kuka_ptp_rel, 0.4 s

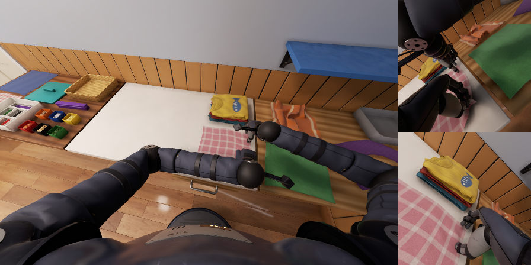R joints 44 56 -66 118 23 -75 74, 512 -252 824, 5 -2 -100, 98 -21 5, 40, tips 15 20 125, 24 74 125, 6 75 126, -10 40 66, -21 39 60. L joints 50 -8 -90 104 13 -95 81, 343 -199 838, 1 -8 -100, -94 34 -4, 0, tips 17 -44 122, 24 -56 125, 6 -51 123, -11 -43 56, -22 -42 51. Torso joints 674. Base. Head 0 53. Camera 124 0 1377, 60 0 -80, 0 -100 0

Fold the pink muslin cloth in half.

R: PTP_REL {A1 -0.72, A2 0.21, A3 0.00, A4 -0.49, A5 -0.33, A6 1.35, A7 0.32}
L: GRIP(0.4)
